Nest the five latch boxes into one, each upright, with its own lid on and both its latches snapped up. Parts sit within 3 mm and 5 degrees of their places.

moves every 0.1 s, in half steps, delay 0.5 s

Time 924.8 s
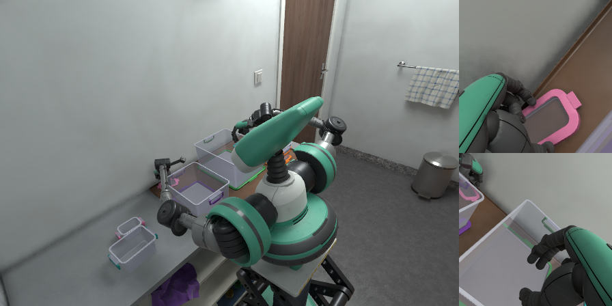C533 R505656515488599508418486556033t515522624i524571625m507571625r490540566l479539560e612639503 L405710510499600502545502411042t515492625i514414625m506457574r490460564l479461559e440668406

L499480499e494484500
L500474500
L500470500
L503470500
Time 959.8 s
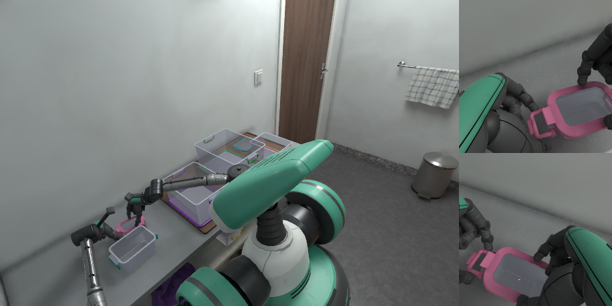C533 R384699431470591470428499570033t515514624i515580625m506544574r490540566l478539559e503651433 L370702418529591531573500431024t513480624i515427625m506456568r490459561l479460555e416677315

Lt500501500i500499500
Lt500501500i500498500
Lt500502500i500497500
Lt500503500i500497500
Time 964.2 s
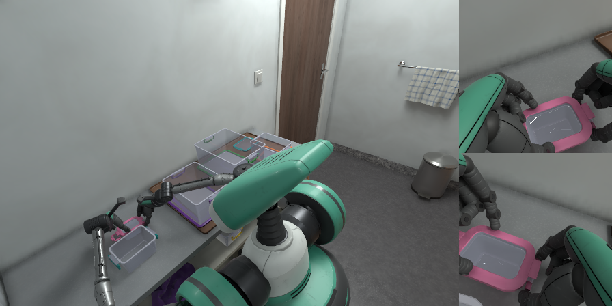C533 R391709438470591470428499570024t516520624i515573625m506544571r490540563l479539557e509654439 L378698426530590531572500431034t515487625i515420625m506457574r490459566l479461560e416677319

R503486506 Li500499501
R501486504
R500486500
R497486497 Lt498498500
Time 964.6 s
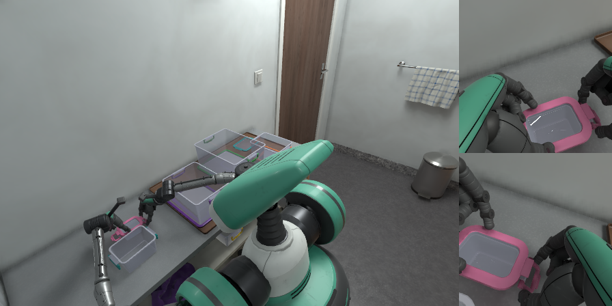C533 R393707440470591470428499570024t516520624i515573625m506544569r490541561l479540555e510653441 L378698426530590531572500431033t515487625i515420625m506457574r490459566l479461560e416677319

R494486497
R493488496 Li500500499
R493492493
R494494494
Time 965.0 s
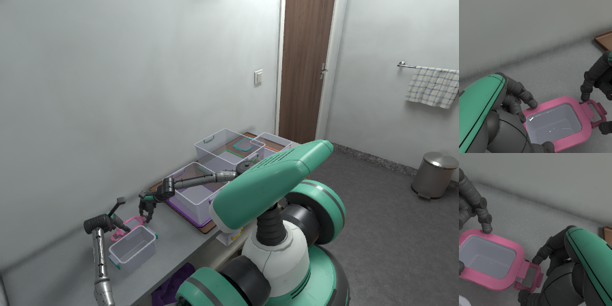C533 R393704440470591470428499570024t516520624i515573625m506544569r490541561l479540555e511652441 L378698426530590531572500431033t515486624i515420626m506457574r490459566l479461560e416677319

hold
hold
hold
hold
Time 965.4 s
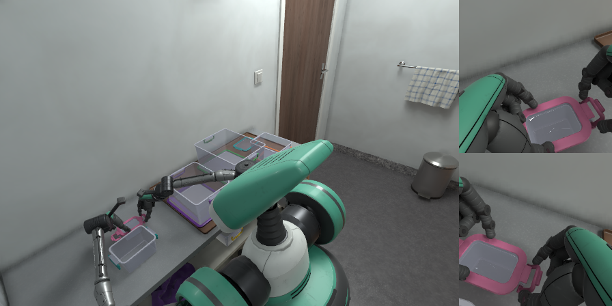C533 R392702439470591470428499570024t516520624i515573625m506544569r490541561l479540555e510651441 L378698426530590531573500431033t515487624i515420625m506457574r490459566l479461560e416677319

Li499500500
hold
R499502501
hold
hold
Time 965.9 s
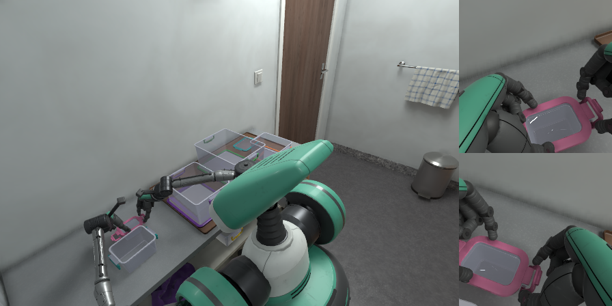C533 R392702439470591470428499570023t516520624i515573625m506544569r490541561l479540555e510651440 L378698426530590531573500431034t515487624i515420625m506457574r490459566l479461560e416677319

R500500500
R500502500t499503500i501496500
Rt499501500i500499500 Li501501500
Rt500499500i500501500
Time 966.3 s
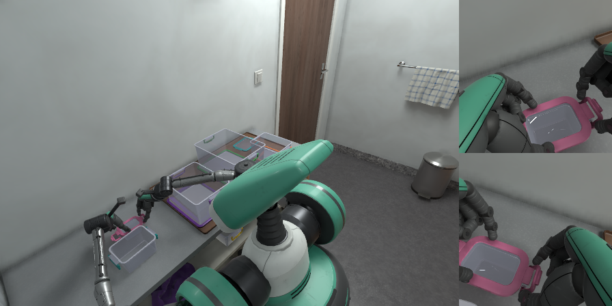C533 R392702439470591470428499570023t516520624i515573625m506544569r490541561l479540555e510651440 L378698426530590531572500431033t515487624i514420625m506457574r490459566l479461560e416677319

Rt500499500i500501500 Li501501501
Rt500498500i500502500
Rt500497500i500503500
Rt500495500i500505500m500500501r500500501l500500501
Rm500500503r500500502l500500502
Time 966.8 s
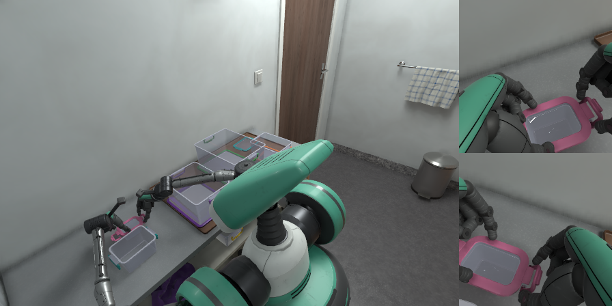C533 R392702439470591470428499570025t515519624i515574625m506544569r490541561l479540555e510651440 L378698426530590531572500431033t515487624i515420625m506457574r490459566l479461560e416677319

Rm500500504l500499503 Li499500499
Rm500500504r500500502 Lt497498500
Rr500500502l500500502 L500508500
Rl500500501 L499498499
R500498503m500500501r500500502l500500501 L497488497
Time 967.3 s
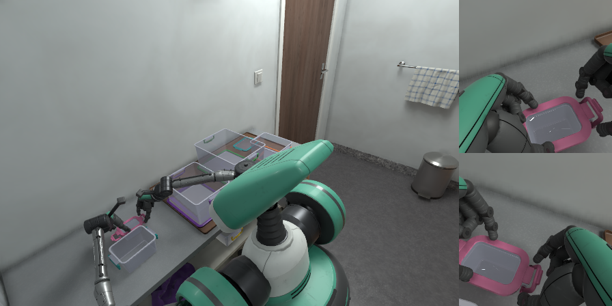C533 R392702439470591470428499570031t515515624i515579625m506544570r490541562l479540556e510651440 L378698426530590531573500431033t515486624i515420626m506457574r490459566l479461560e416677319

R504496504 L487480487
R508494506r500499501 L478480474t501501500
R510492507 L468488464t502502500
R510492510 L462498459
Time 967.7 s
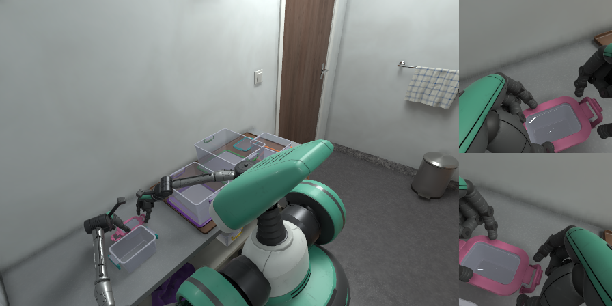C533 R392702439470591470428499570033t515514624i515580625m506544573r490541564l478539559e510652440 L378698426530590531572500431033t514486624i515420625m506457574r490459566l479461560e416677319

R508494509 L462512461
R508496509 L469520469
R507498507 L483522483t501500500
R504498504 L496520493
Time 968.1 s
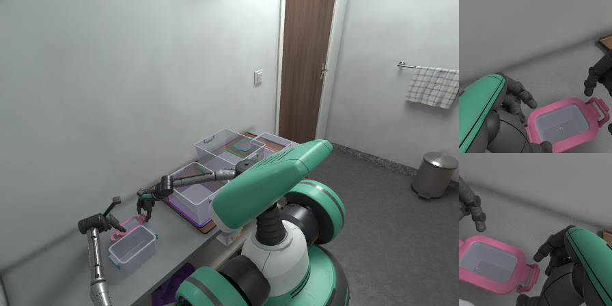C533 R393701440470591470428499570033t515514624i515580625m506544574r490540566l478539559e511651442 L374695422529590531573500431032t513485624i514420625m506457574r490459566l479461560e415675317

L501512499
hold
hold
hold
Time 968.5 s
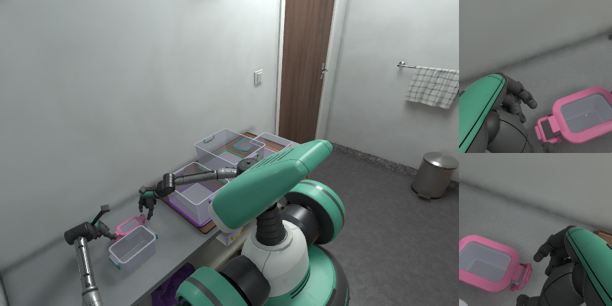C533 R395700442470591470428499570033t515514624i515580625m506544574r490540566l478539559e513651443 L367698415530590531573500431033t514486624i514420625m506457574r490459566l479461560e415676313

hold
hold
R503498500
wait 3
R497492497 L497502500
R493482493499500499500 L496504499499502501500
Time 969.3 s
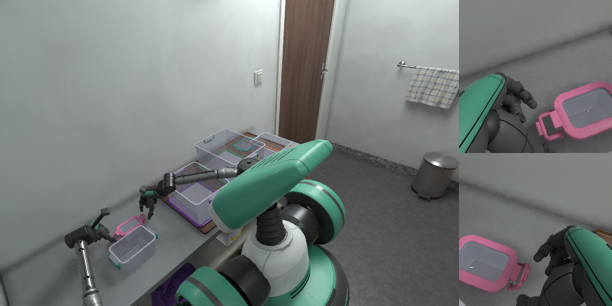C533 R395700442470591470428499570033t515514624i515580625m506544574r490540566l478539559e513651443 L367700415529590531572500431033t515486624i514420625m506457574r490459566l479461560e415676313

R483478483 L494510497
R473482470e473486478 L494518494
R467490463e465490470 L499520499
R464496463e465496464 L504516504
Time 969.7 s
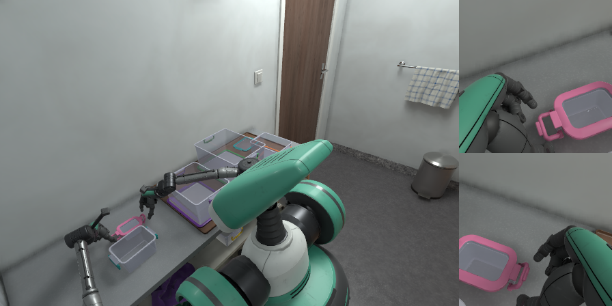C533 R395700442470591470428499570033t515514624i515580625m506544574r490540566l478539559e513650443 L367700415529590531572500431033t515486624i514420625m506457574r490459566l479461560e415676313

R468506467 L510508510
R476516476 L514506511
R487518487 L513502510
R496516496 L507500507
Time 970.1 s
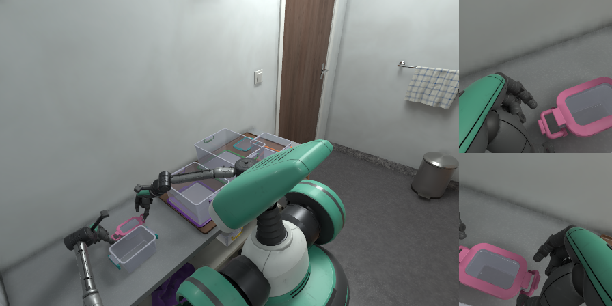C533 R390696437471591469428500569033t515514624i515580625m506544574r490540566l478539559e508648439 L366703414529591530572500430033t515486624i514420625m506457574r490459566l479461560e415677313

hold
hold
R501502499
hold
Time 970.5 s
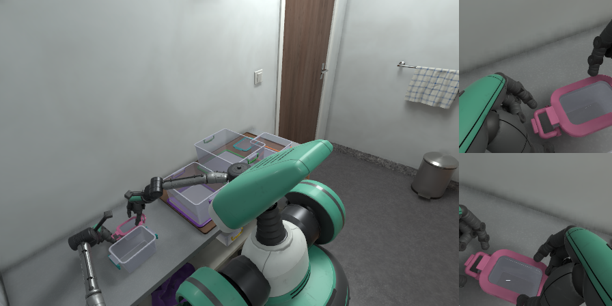C533 R385698431471591469428500569033t515514624i515580625m506544574r490540566l478539559e502650433 L368705417529591530572500430033t515486624i514420625m506457574r490459566l479461560e416678314

Lt500497500i501503500
Lt500495500i501505500
hold
Lt500496500i500504500
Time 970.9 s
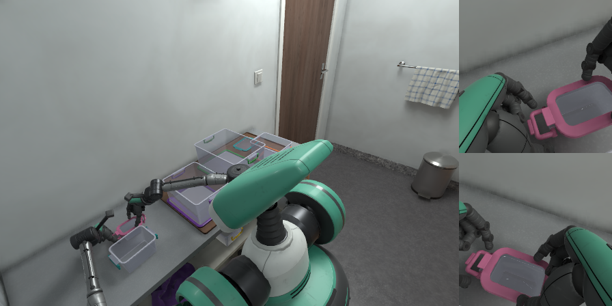C533 R384699431471591470428500570033t515514624i515580625m506544574r490540566l478539559e502650433 L369705417529591530572500430033t515486624i514420625m506457574r490459566l479461560e416678314

Lt500496500i500504500
Ri501499500 Lt500496500i500504500
Lt500499500i500501500
Lt500497499i500503499m500500498r500500498l500500498
Lm500500497r500500497
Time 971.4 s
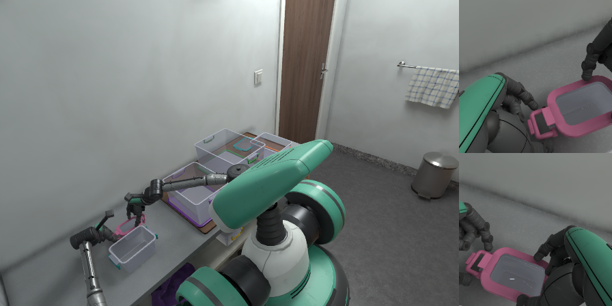C533 R384700431470591470428500570033t515514624i515580625m506544574r490540566l478539559e502650433 L369705417529591530572500430027t515482624i515424625m506457574r490459566l479461560e416678314

L501494501t500495499i500504499m500500497l501500497
Ri499499500 L503490503i500504500m500500497r500500497
L504488504l500499498
L506488506m500500498r500499498
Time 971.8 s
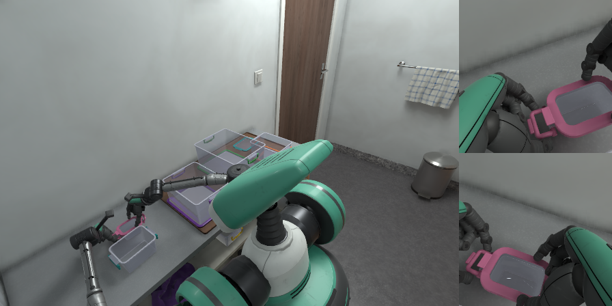C533 R385700431471591470428500570033t515514624i516580625m506544574r490540566l478539559e502650433 L369705417529591530572500430025t515481625i515426625m506457574r490459566l479461560e416678314

L507490507t501496500l500499499
Ri500499501 L507492507
L506496506
hold
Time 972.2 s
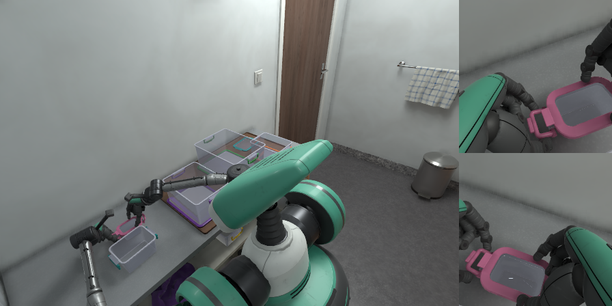C533 R385700431471591470428500570033t515514624i515580625m506544574r490540566l478539559e502650433 L369704417529591530572500431024t515481624i515427625m506456570r490459563l479461557e416677315

R500502500
hold
Lt501497500i501503500
Ri500499499 Lt500499500i500501500
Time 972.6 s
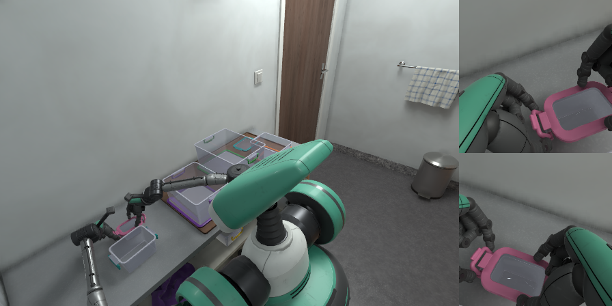C533 R384699431471591470428500570033t515514624i515580626m506544574r490540566l478539559e502650433 L370702418529591530572500431024t514481624i515427625m506456569r490459561l479460556e416677315

Lt500501500i500499500
Lt500501500
Lt500502500i500498500
Lt500503500i500497500
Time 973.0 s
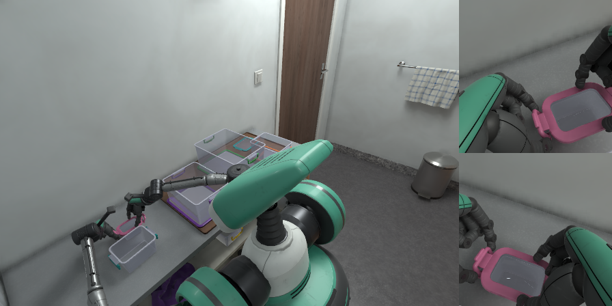C533 R384699431470591470428500570033t515514624i515580626m506544574r490540566l478539559e502650433 L370702419529591530572500430024t515481624i515427625m506456569r490459561l479460555e416677316

Ri499500500 Lt500505500i500495500m500500501r500500501l500500501
Lt500504500i500495500m500500503r500500502l500500502
Lm500500504r500501503
Lm500500504r500501503l500500502
R500500500 Lt501500500
R501490501 L499500499m500500502r500500502
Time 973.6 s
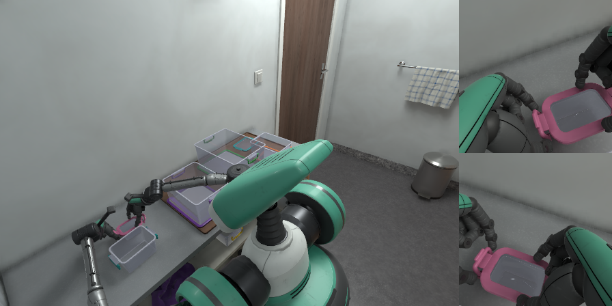C533 R384700431471591470428500570033t515514624i515580625m506544574r490540566l478539559e502650433 L370702419529591530572500430028t514484624i515424625m506456569r490459561l479460556e416677316

R503480503 L497498497l500501501
R513474513 L497496494
R525478523i501500500 L496494493
R535488533 L492494491
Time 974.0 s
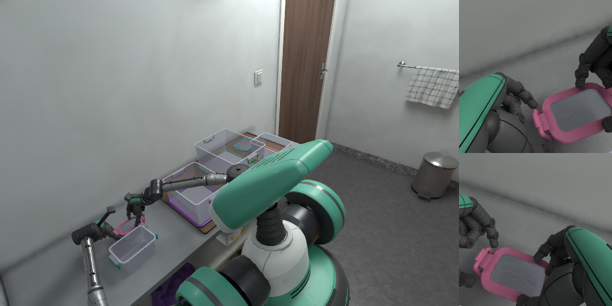C533 R384700431471591470428500569033t515514624i515580625m506544574r490540566l478539559e502650433 L370702419529591530572500430033t514487624i515420625m506457573r490460565l478460558e416677316

R538498539 L490492490l501500501
R536512537e535500533 L492494491
R531520531 L493494493e496492493
R518522519 L493496493
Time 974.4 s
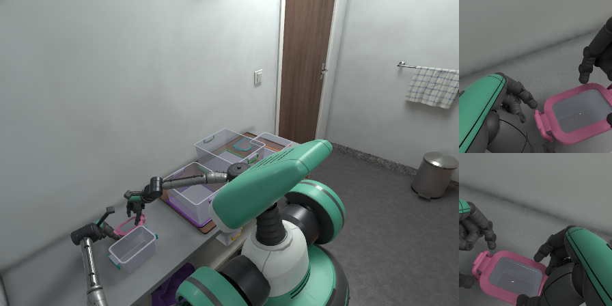C533 R386696433471591470428500570033t515514624i514580625m506544574r490540566l478539559e505648436 L370702418529591530572500431033t515487624i515420625m506457574r490459566l478461559e416677315

R506518506
R500512497
L500500497
R500500500
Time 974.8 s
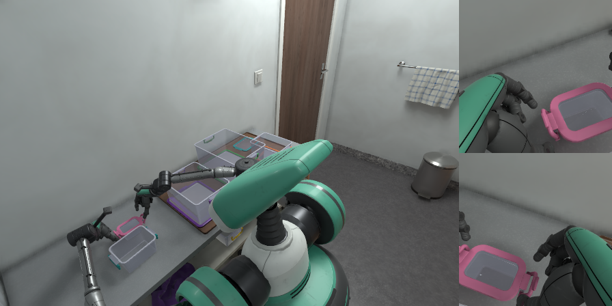C533 R394697441471591470428500570033t515514624i515580625m506544574r490540566l478539559e512649443 L368700416529591530572500430033t515487624i515420625m506457574r490459566l479461560e415676314

hold
hold
hold
Rt500506500i500495500 Lt500494500i500506500
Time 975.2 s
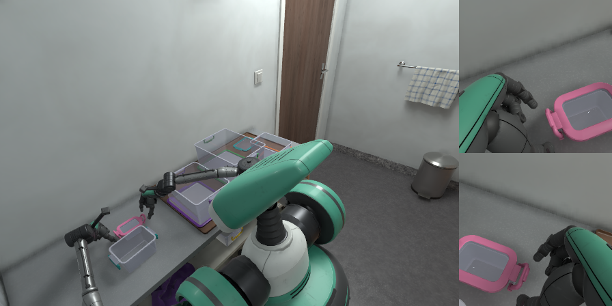C533 R395700442471591469428500570033t515514624i515580625m506544574r490540566l478539559e513650443 L367700415529591530572500430033t515487624i515420625m506457574r490459566l479461560e415675314

Rt500511500i500489500 Lt500489500i500511500
Rt500512500i500488500 Lt500488500i500512500
Rt500511500i500489500 Lt500489500i500512500
Rt500501500i500498500 Lt500491500i500505500
Rt500507498i500492498m500500499r500500499l501500499 Lt500496500i500506500
Rt500501500i500498500m500500501r500500501l501500500 Lt500496500
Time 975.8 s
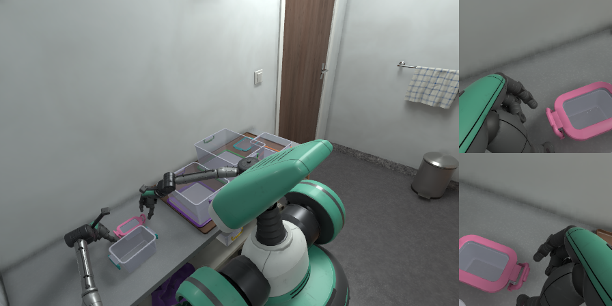C533 R395700442471591469428500570029t515516624i515577625m506544574r490540566l478539559e513650443 L367700415529591530572500430030t515484625i515423625m506457574r490459566l479461560e415675313

Rt500503500i500497500m500500501 Lt500495498i501508498m500500499r500500499l500500499
Rt500499501i500502501m500500501l500500501 Lt500499500i500501500m500499500r499500500l500501500
Rt500510497i501490497m500500498r500500498l500500499 Lt500499500m500500501
Rt502520493i503480493m500500497r500500497l500500497 Lt500501501m500500501
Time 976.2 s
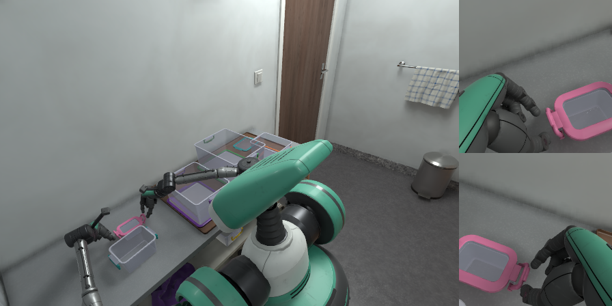C533 R395700442471591469428500570014t515526624i515567625m506544574r490540566l478539559e513650443 L367700415529591530572500430011t515471625i515435626m506457574r490459566l479461560e415675314

Rt500501500i499500500m499500500r499500500l500500501
Rt500504500i500498500m500500499r499500500l500500499
Rt501510497i501492497m500500497r500501498l500501498 Ll500499500
R500496497t500498501i500502501m500500501r500500501l500500501 L501498501500502500500
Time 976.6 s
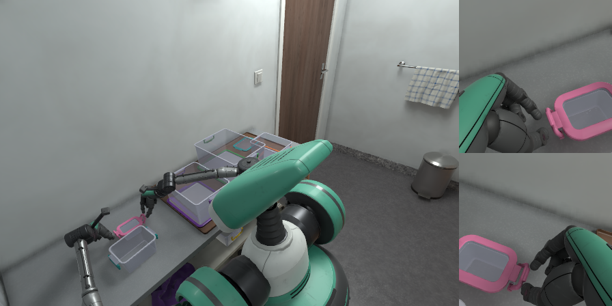C533 R395700442471591469428500570010t515529624i516564625m506544575r491540566l479539559e513650443 L367700415529591530572500430005t515468624i516440625m506456574r490459566l479461560e415675314

R497492494t499491503i498508503m500500502 L504494504
R494492491501502501500t499490503m500500502r500500502l500500502 L508492509
R493496490m500500501r500500501l500500501 L511494511
R492500489i500502500 L511498511
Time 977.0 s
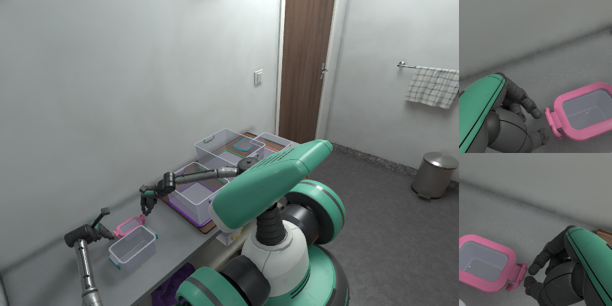C533 R395700442471591469428500570000t516537623i516556623m506544573r490540565l479539558e513650443 L367700415529591530572500430006t515468625i515438626m506456575r490460566l479461560e415675314

R490500490 L510500510
R492500491 L508500509
R490500487t501500500 L513500510501502499500
R487500484i500502501 L515500513
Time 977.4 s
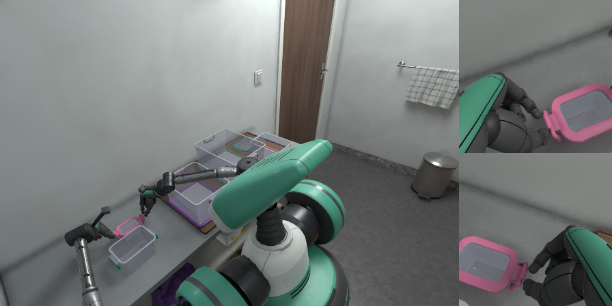C533 R394699441470591470429500570005t515532624i515561625m506544574r490540566l478539559e512649442 L368699416529591530571500430006t515468625i515438626m506456575r490459566l478461560e415675315

R487500481 L517500514
R489500483 L517500514t500501500i500502499
Rt502500500
Li501504499
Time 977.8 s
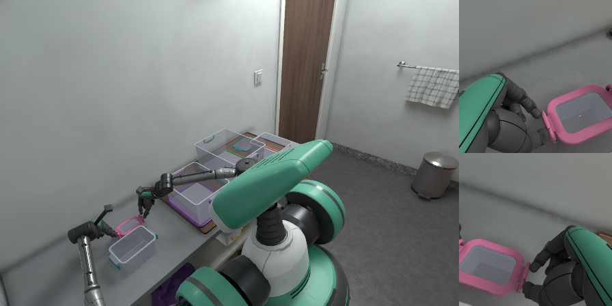C533 R393699440470591471429500571006t514531624i515561625m506544574r490540566l478539560e510650441 L369699418529591530572500430006t515468625i515437626m506456575r490459566l478461560e415675315

Lt501501500
Ri500502500 Li501505499
Ri500503500
L514502511i501506499
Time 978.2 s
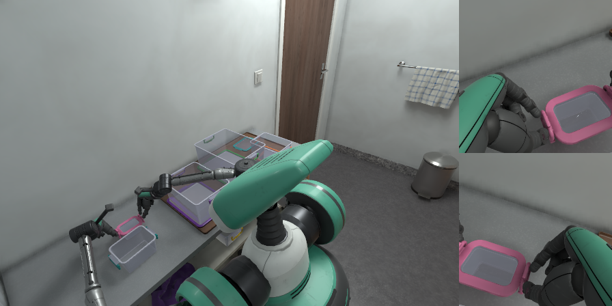C533 R392699440470591472430499571006t514532624i515561625m506544574r490540566l478539560e510649440 L370699418529591530572500431007t515468624i515435626m506456575r490459566l478461560e415675315

hold
R493500484t503499501i500502501 L513500510i501506499
R495500486 L511500509i501506499
R497500489 L508500506i501507499
R500502492t504498501 L506500503i501507498
R501502496 L503502500
R504502499t504497501 L500502497
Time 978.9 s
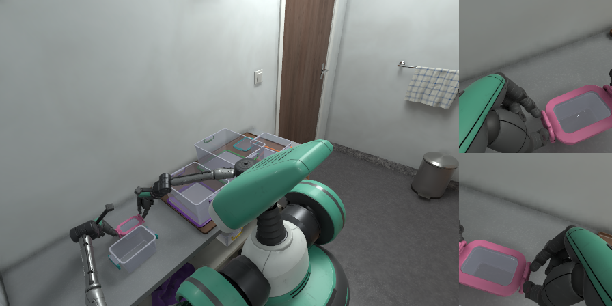C533 R392699440470591471430500571006t514532624i515562625m506544574r490540566l478539560e510649440 L369699418529591530572500431007t515469624i515436626m506456575r490459566l478461560e415675315

R506502503t504498500 L497502494
R510496507i500499500 L493494490i500501500
R511486511t501499499 L489484486i500497501
R511472511t498501500 L489470489i499495501
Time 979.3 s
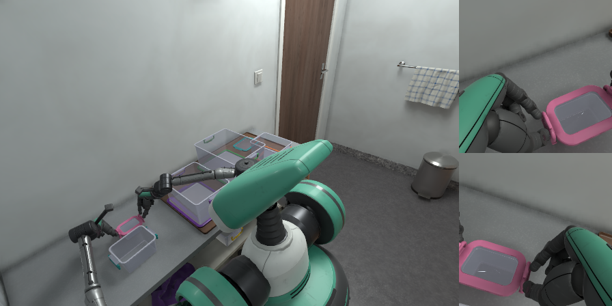C533 R393699440470591471429499571006t514532625i515563626m506544574r490540566l478539560e510650441 L369699418529591530571500430006t515469624i516440625m506456575r490459566l478461560e415675315

R507460504t497501500 L494460494
R503464500 L500464500
R500480500
Re500492500
